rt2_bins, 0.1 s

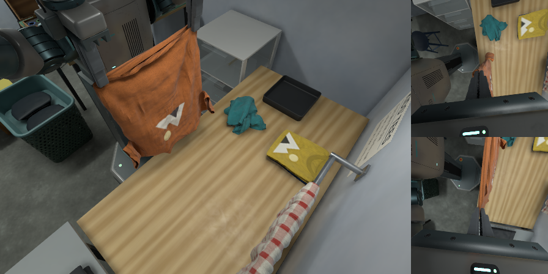R 399 -211 1287, -11 0 -99, 99 0 -11, 4. L 399 83 1287, -11 -1 -99, 99 0 -11, 2. Base. Camera 825 -340 1608, -39 43 -82, 74 67 0

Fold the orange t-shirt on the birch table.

0 121 125 121 129 129 128 255 122 126 122 127 130 129 246 128 128 128
